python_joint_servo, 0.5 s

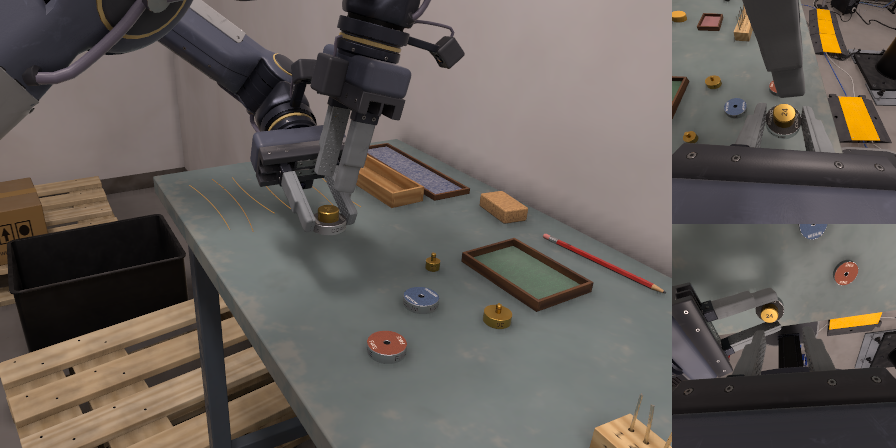R joints -22 61 10 39 -19 103 31, 550 1 154, -26 0 -97, 0 -100 0, 42. L joints 5 48 6 83 46 60 61, 549 20 96, 0 -89 -45, -100 0 0, 39. Torso joints 447. Camera 316 -532 374, 36 82 -44, 92 -40 1
right.servo_j([-0.382, 1.064, 0.178, 0.686, -0.335, 1.800, 0.537])
right.gripper.move(0.042)
left.servo_j([0.083, 0.836, 0.099, 1.445, 0.810, 1.052, 1.064])
left.gripper.move(0.039)
torso.move(0.447)

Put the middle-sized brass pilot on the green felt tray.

right.servo_j([-0.385, 1.089, 0.179, 0.711, -0.328, 1.748, 0.554])
left.servo_j([0.083, 0.837, 0.099, 1.445, 0.810, 1.053, 1.063])
left.gripper.move(0.000)
